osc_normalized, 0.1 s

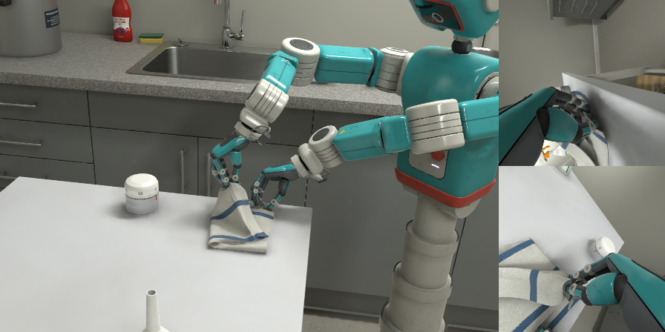R 487 -133 993, 3 19 -98, 84 -54 -8, 0, tips 11 21 83, 17 30 82, 3 32 84, -8 29 80, -17 30 72. L 414 -110 936, 57 18 -80, -38 92 -6, 14, tips 10 -19 82, 14 -43 84, 3 -43 83, -8 -40 81, -20 -41 73. Camera 996 592 1452, -55 -71 -43, -80 60 4

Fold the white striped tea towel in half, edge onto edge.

[0.000, 0.000, 0.000, 0.000, 0.000, 0.000, 1.00, 0.000, 0.000, 0.000, 0.000, 0.000, 0.000, 0.000, 0.000, 0.000, 0.000, 0.000, 0.000, 0.000, 0.000, 0.000, -0.012, 0.001, 0.028, 0.000, 0.000, 0.000, 0.32, 0.000, 0.000, 0.000, 0.000, 0.000, 0.000, 0.000, 0.000, 0.000, 0.000, -0.008, 0.000, 0.000, 0.000, 0.000]
